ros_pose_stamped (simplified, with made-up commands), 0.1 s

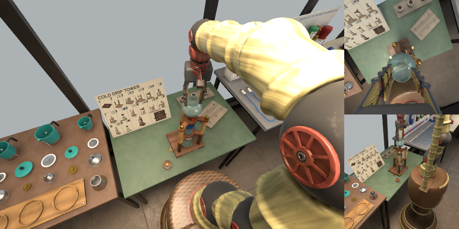R 413 -92 444, -1 0 -100, -36 -93 0, 49. Base. Head -23 55. Camera 41 163 961, 53 -22 -82, -39 -92 0
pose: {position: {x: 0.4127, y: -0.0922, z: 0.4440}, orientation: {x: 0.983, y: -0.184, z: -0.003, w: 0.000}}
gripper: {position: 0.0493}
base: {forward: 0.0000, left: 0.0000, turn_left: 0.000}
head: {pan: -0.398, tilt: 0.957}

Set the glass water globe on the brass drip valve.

pose: {position: {x: 0.4122, y: -0.0930, z: 0.4412}, orientation: {x: 0.983, y: -0.184, z: -0.003, w: 0.000}}
gripper: {position: 0.0435}
base: {forward: -0.0001, left: 0.0000, turn_left: 0.000}
